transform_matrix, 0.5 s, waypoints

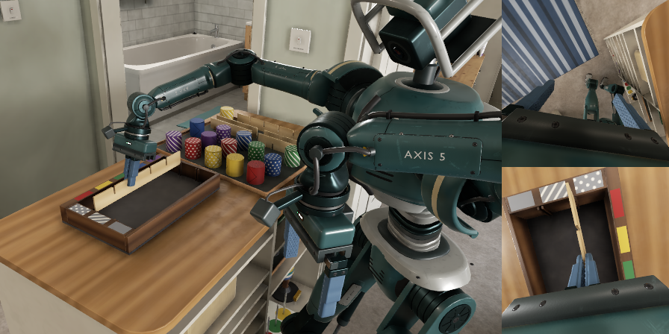R 585 -370 81, 22 20 -95, 67 -74 0, 3. L 370 259 252, 0 0 -100, 0 -100 0, 110. Base. Camera 609 661 659, -30 -84 -46, -95 31 6
right matrix: 0.708 0.670 0.224 0.585 0.640 -0.742 0.200 -0.370 0.300 0.002 -0.954 0.081; gripper: 0.003
left matrix: 1.000 0.001 0.001 0.370 0.001 -1.000 0.000 0.259 0.001 0.000 -1.000 0.252; gripper: 0.110
base: 0.000 0.000 0.000

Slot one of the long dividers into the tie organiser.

right matrix: 0.708 0.670 0.223 0.585 0.640 -0.742 0.200 -0.370 0.300 0.002 -0.954 0.068; gripper: 0.000
